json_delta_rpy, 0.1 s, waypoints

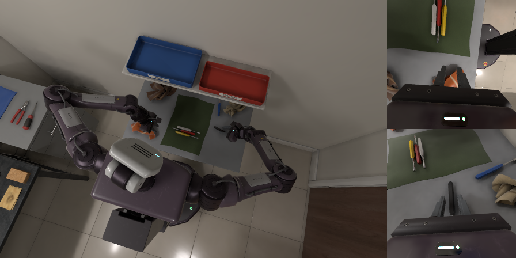R 459 -245 791, 15 65 -74, 97 -22 1, 30. L 340 147 862, 0 -26 -97, -100 2 0, 26. Base. Camera 66 -163 2041, 27 8 -96, 27 -96 0

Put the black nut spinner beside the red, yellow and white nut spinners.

{"right": {"position": {"x": -0.8, "y": -1.0, "z": -12.1}, "rotation": {"roll": -0.1, "pitch": -0.1, "yaw": -0.2}}, "left": {"position": {"x": -0.2, "y": -0.6, "z": 0.8}, "rotation": {"roll": -0.5, "pitch": 0.1, "yaw": 0.2}}, "base": {"forward": -0.3, "left": 0.2, "turn_left": 0.0}}
